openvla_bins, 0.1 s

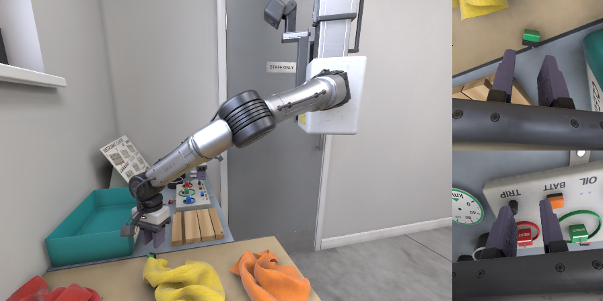R -127 134 1051, 0 97 22, 22 22 -95, 29. L -213 262 603, 2 97 22, -93 -7 37, 29. Base. Camera 1292, -1 -98 -22

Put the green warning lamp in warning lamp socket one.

128 128 128 128 128 128 78 128 132 131 128 128 128 78 128 128 128
